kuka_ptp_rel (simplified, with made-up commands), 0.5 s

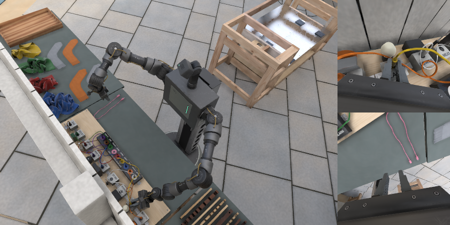R joints 124 42 -140 91 -79 40 -44, 464 -428 244, -34 5 -94, -17 -98 1, 27. L joints 82 40 -124 75 2 -6 -81, 740 284 71, 71 -38 -59, -47 -88 0, 12. Torso joints 775. Base. Camera 923 640 1745, -41 -38 -83, -77 63 9

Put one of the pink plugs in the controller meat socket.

R: PTP_REL {A1 -0.04, A2 1.55, A3 -0.33, A4 1.01, A5 0.27, A6 -0.73, A7 -0.33}
R: GRIP(30.3)
L: PTP_REL {A1 1.30, A2 1.73, A3 -0.18, A4 3.05, A5 -0.56, A6 -1.07, A7 -0.34}
L: GRIP(27.5)
